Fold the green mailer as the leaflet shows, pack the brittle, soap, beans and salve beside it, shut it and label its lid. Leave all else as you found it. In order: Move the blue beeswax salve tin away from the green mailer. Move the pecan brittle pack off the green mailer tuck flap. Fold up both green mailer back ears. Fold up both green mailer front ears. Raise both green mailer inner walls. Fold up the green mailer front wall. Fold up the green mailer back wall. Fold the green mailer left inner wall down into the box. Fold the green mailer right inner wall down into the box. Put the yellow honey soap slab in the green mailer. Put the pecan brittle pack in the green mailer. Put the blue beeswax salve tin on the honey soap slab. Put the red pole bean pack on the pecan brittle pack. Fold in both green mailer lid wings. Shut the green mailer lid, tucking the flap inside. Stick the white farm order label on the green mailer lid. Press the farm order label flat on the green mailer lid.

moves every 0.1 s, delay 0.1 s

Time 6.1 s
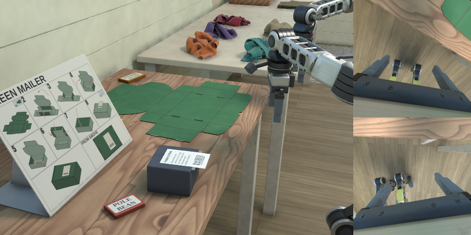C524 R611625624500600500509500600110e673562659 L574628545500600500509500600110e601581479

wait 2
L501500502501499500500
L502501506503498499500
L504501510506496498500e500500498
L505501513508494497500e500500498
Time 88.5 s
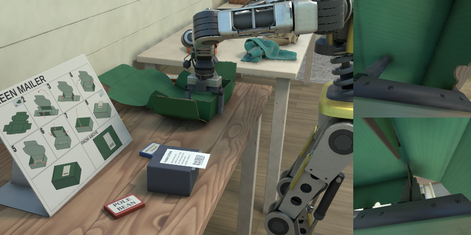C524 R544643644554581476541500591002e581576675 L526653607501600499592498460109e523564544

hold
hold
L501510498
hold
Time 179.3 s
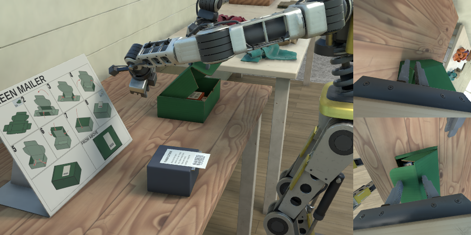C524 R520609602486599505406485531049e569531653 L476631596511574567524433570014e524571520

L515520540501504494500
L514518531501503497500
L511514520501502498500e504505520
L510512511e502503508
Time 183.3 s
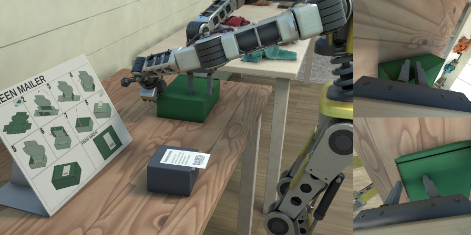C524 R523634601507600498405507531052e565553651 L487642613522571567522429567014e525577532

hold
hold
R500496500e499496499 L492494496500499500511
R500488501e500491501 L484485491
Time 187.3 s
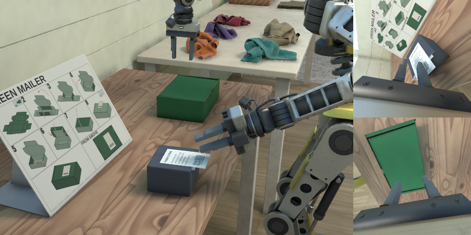C524 R507610629499600500405499531052e570541662 L517626491407536504536593512025e603553456

L518504494495504509500e440482500
L522507490493504511500e435495505
L523511491493504512500e434512510
L513517494495503508500
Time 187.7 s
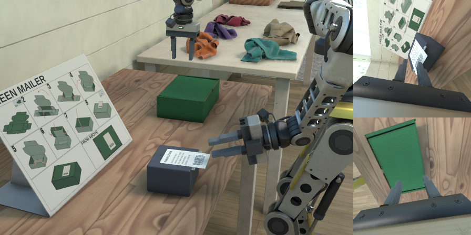C524 R507610629499600500405499531052e570541662 L525629488403523509523597502025e578550457

L503520498498501504500
L499514499
hold
hold
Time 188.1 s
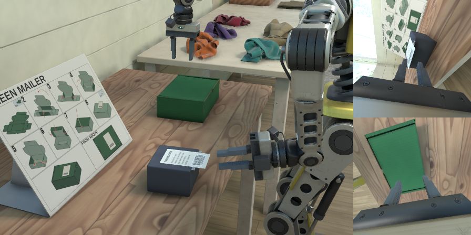C524 R507611629499600500405499531052e570541662 L527635487402517510517598499025e567558461

L499500500499500500500
L499500500
hold
L499500500
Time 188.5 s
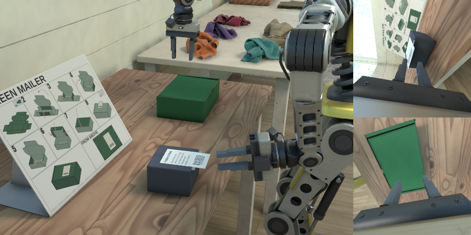C524 R507610629499600500405499531052e570541662 L527635487402517510517598498025e567557461

L494500500
L488500501
L484500501
L483500501
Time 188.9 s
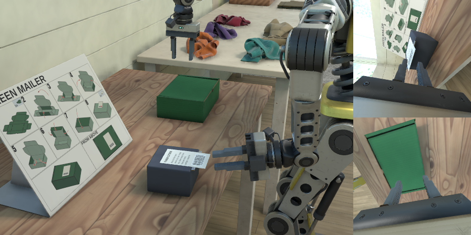C524 R507610629499600500405499531052e570541662 L523635487402517510517598498025e567557461

L484500501
L487499501
L493500500
L497500500
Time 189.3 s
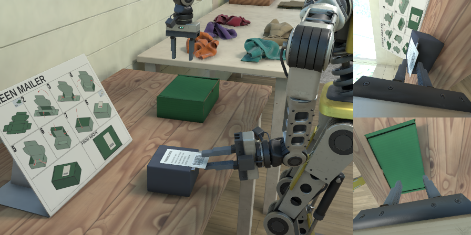C524 R507610629499600500405499531052e570541662 L518635487402517510517598498025e568556461

hold
hold
R500500500500500500460 L501500500500500500475
R500500500500500500460
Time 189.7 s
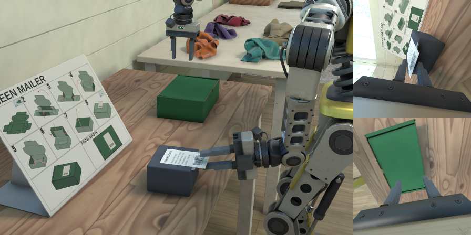C524 R507610629499600500405499531038e570541662 L517635487402517510517598498013e568556461

R500500500500500500474
hold
L500501500
L500497500
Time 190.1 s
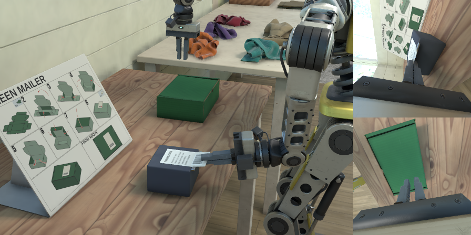C524 R507610629499600500405499531012e570541662 L517634488402517510516599497000e568556461

L498491500
L495482501
Re500500500 L492474502e523479493
L488464504e524471495
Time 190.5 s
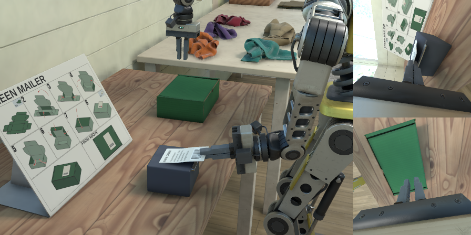C524 R507610629499600500405499531012e570541662 L515627488402517510517599498000e575550458

L484459511e522470497
L482470528e509489499
L483486544
L483497552500501500500
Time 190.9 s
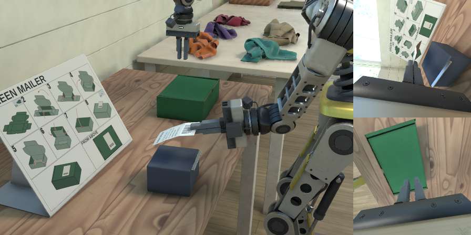C524 R507610629499600500405499531012e570541662 L509615499402518510517598498000e579545457

L484501553500501500500
L486501554
L487501554500501500500
L491502555
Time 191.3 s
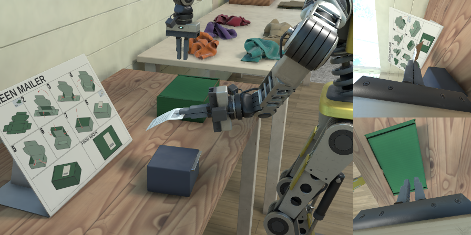C524 R507610629499600500405499531012e570541662 L503616522402518511518598498000e564557463

L495501555500501500500
L500501555
L504501555500501500500e463530537
L509501554e466530542
